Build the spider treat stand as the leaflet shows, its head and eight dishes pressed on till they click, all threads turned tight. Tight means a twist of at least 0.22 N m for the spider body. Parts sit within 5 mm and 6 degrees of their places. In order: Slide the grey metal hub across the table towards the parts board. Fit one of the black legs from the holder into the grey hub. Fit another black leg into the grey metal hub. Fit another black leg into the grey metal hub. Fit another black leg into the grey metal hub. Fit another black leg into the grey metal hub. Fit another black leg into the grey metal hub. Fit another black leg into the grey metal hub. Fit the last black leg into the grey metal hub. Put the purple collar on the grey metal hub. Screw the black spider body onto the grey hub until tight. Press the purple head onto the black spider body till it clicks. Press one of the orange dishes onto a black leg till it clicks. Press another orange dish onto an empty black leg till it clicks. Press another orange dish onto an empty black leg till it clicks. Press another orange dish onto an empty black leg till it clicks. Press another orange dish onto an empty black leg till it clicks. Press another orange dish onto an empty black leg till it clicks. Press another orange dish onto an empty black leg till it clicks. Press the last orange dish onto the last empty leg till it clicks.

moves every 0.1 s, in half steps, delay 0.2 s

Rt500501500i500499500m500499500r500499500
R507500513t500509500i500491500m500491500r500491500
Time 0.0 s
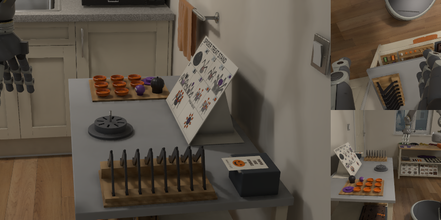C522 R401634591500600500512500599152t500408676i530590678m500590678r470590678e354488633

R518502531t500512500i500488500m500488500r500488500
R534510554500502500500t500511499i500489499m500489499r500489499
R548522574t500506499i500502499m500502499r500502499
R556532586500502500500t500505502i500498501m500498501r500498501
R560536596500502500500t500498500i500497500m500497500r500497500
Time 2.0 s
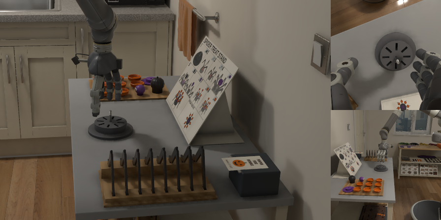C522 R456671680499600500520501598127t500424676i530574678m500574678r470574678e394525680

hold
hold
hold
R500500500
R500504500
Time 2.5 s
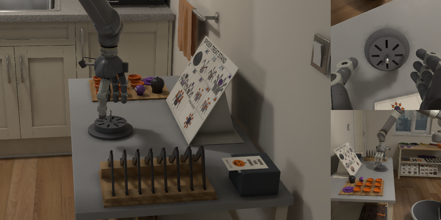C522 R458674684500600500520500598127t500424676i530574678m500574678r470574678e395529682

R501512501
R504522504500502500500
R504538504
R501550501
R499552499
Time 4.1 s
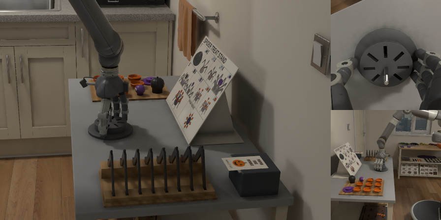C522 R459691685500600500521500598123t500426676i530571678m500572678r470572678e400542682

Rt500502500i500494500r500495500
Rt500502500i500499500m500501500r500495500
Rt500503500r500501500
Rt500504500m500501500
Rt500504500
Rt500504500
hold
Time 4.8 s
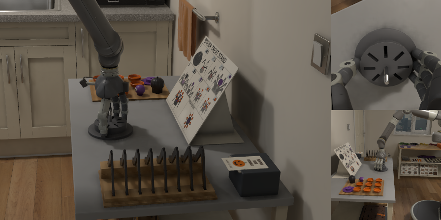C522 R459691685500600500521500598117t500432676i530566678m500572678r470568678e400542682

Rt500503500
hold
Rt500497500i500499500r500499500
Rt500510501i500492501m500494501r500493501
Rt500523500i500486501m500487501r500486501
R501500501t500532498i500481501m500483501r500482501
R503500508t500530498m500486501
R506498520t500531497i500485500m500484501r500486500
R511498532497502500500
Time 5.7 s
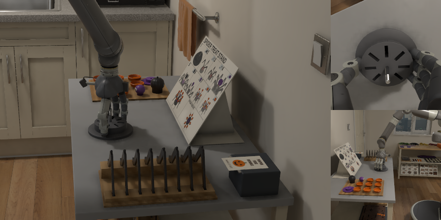C522 R459690684500600501521499598106t500438677i530559678m500567679r470561679e400542681

R515500545t500534496i500488499m500486500r500489499
R520500560499504499500t500535497i500489500r500490500
R520500566499506499500
R519500570500504500500
R520500569500504500500
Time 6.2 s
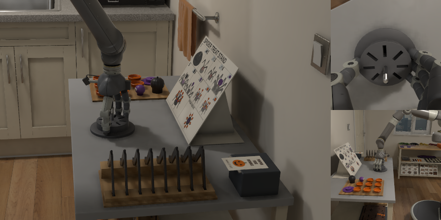C522 R461690690500600500523500597105t500435676i530555678m500563679r470556678e400544686

R520500566499506499500
R518500565499504499500
R517500558500504500500e492526540
R515500551e491522536
R511500541499502499500e492514526
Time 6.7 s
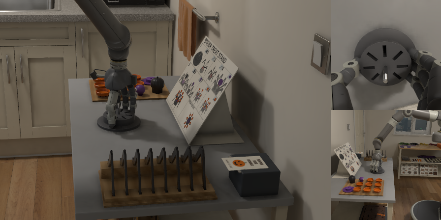C522 R465690704500600500528500596105t500435676i530555679m500563679r470556679e399549694

R509500534
hold
R503500517
hold
hold
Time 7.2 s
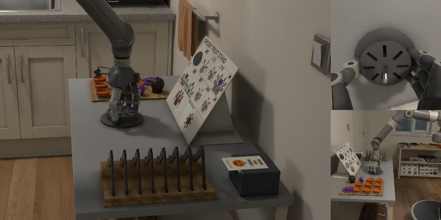C522 R467690711500600501530499595105t500435676i530555679m500563679r470556679e398552698

R503500508500500500500t500524499i500492500m500491500r500493500
R501500501t500507500i500498500m500498500r500498500
R500500500t500499500i500501500m500501500r500501500
R501496501t500498500i500502500m500502500r500502500
R501476501t500497500i500503500m500503500r500503500
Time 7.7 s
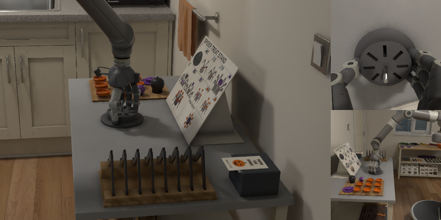C522 R467690711500600501530499595107t500434676i530556679m500564679r470557679e398552698

R500452500t500497500i500505500m500505500r500505500
R494426489500498500500t500489500i500516500m500514500r500515500
R487412473500494500500t500490500i500516500m500511500r500514500
R470420444500486500500t500494499m500505499
R453440419499478501500t500498500m500498499r500504499
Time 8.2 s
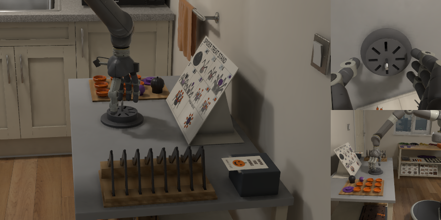C522 R466678709501600501528499596125t500426676i530567679m500574679r470568679e396543697

R446456404499472501500t500500499i500501499
R443464398499470501500
R440472395500470503500e480442434
R440478395500472503500
R440482395499472501500t500500501
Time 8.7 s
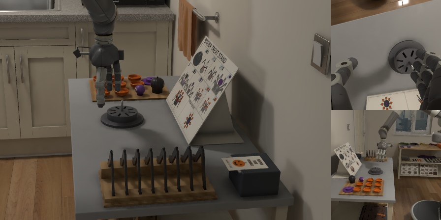C522 R453664686501600500505499600128t500423675i530574678m500574678r470574678e391520683

R440484395499472501500
R444488399499472501500
R450492411499474501500
R460500432499482501500
R471508450499488501500
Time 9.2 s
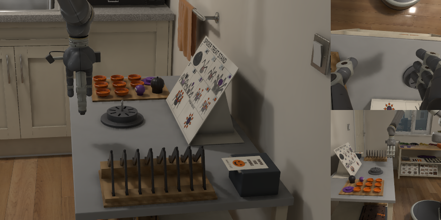C522 R437660658501600500478500598128t500423676i530574678m500574678r470574678e384508663

R487508473500492500500
R496502493
hold
hold
Ri500501500r500501500
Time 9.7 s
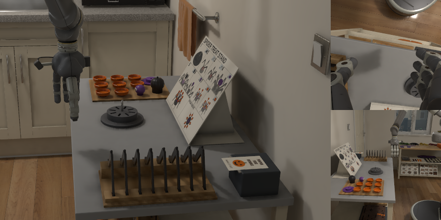C522 R432661649500600500469500595128t500423676i530574678m500574678r470574678e382506654

Rt500497500i500509499m500503500r500508499
Rt500492501i500526494m500508501r500520496
R500500500t500489501i500535489m500513500r500537487
Rt500490500i500538482m500512499r500536485
Ri500526484r500526486
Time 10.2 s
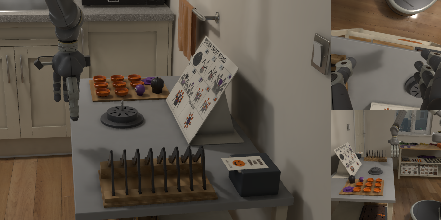C522 R432661649500600500470500595139t500418677i530591675m500580679r470588676e382506654

Rt500495499
Ri500506495r500508494
Rm500501500
Rt500504500m500495500
R500498500t500512500m500487500
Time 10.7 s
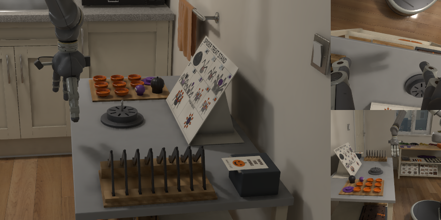C522 R432661649500600500470500595152t500408676i530624657m500590678r470623659e382506654

R500494500m500488500
Rt500510499m500488500
Rt500508499m500488500
Rt500507500m500488500
Rt500507500m500488500
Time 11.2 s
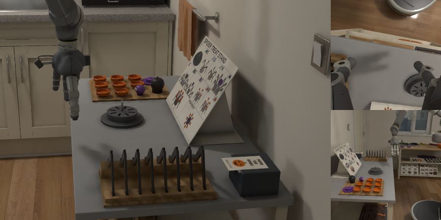C522 R432660649501600500470500595130t500421676i530625657m500574678r470624657e382505654

Rt500507500m500488500
Rt500508500m500488500
Rt500508500m500488500
Rt500509500m500488500
Rt500509500m500488500 B500500502
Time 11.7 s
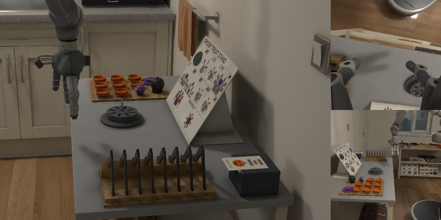C522 R432660649500600500470500595101t500431676i530625657m500555678r470624657e382505654

Rt500510500m500488500 B502500509
Rt500510500m500488500 B505500522
Rt500510500m500488500 B508500536
Rt500509500m500488500 B511500548
R500500503t500511500m500488500 B513501558
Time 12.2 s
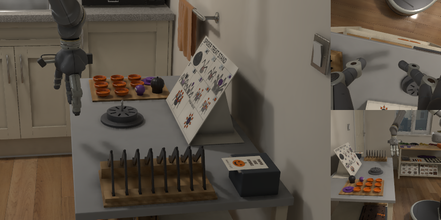C522 R434660655501600500465500594070t500444676i530625657m500537678r470624657e383505657

R500500503t500512500m500488500 B515501566
Rt500512500m500489500 B516501571
Rt500512500m500495500 B516501574
Rt500513500m500496500 B516501574
Rt500513500 B516501571
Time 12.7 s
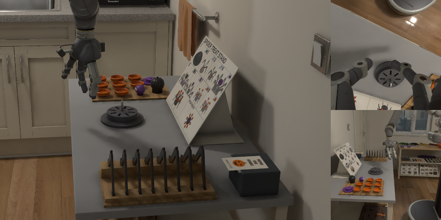C522 R441660693500600500442500581035t500461676i530625657m500519678r470624657e391505683

Rt500513499 B515501566
Rt500507499m500498499 B513501558
Rt500508497i500496503m500486495r500497502 B511501547
Rt500505500i500499500m500499500r500500499 B508500535
Ri500501499m500503501r500501499 B505500522
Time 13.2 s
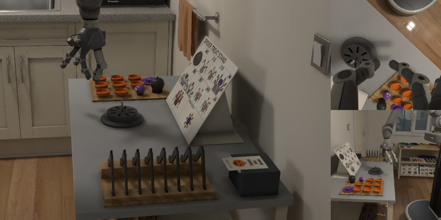C522 R438660725500600500425500566018t500475676i530625657m500517678r470624657e392505702

R500500497t500502501 B503500509
R501500496t500505498i500499501m500492497r500499502 B509500492
Rt500501500i500500501m500501500r500500501 B523500473
R507502498 B538499455
R508504500500502503500t500499501 B548498444
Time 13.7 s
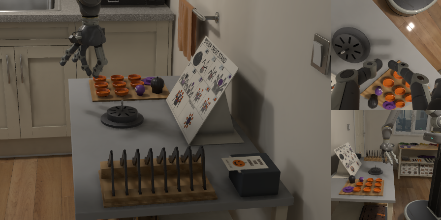C522 R442659730501600500424501565007t500482675i530624657m500511676r470624657e397505708

Rm500503501 B552497440
Rr500501499 B549498444
B540498455
Rr500502498 B526499470
B511500488
